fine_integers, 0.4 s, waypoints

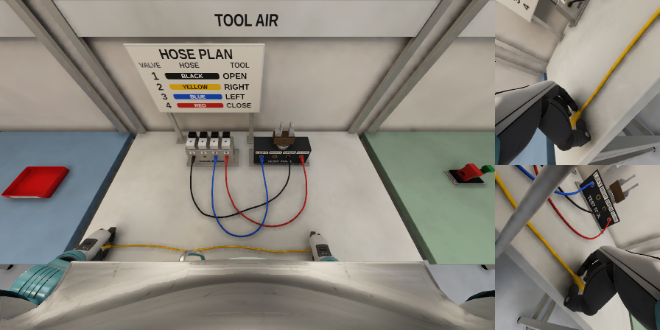R 186 -238 -3, 0 -27 -96, 100 -2 0, 12, tips 18 28 106, 17 66 107, 6 44 74. L 202 484 -3, 0 27 -96, -100 3 0, 11, tips 17 -29 106, 18 -65 107, 6 -43 74. Base. Head 0 56. Camera 109 0 635, 57 0 -82, 0 -100 0
18621,-23756,-316,20981,20574,-2845,1156,1783,2810,10609,1749,6580,10689,649,4353,7423,20165,48442,-269,-20490,21042,2812,1079,1738,-2850,10613,1751,-6522,10730,610,-4337,7400,0,0,0,6,9687

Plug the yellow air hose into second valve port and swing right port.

18549,-23753,-579,20992,20595,-2851,508,1765,3319,10587,1759,6135,10762,647,4396,7374,20077,48427,-474,-20470,21023,2727,453,1736,-3354,10609,1762,-6094,10775,578,-4380,7397,36,-6,-4,1,9686
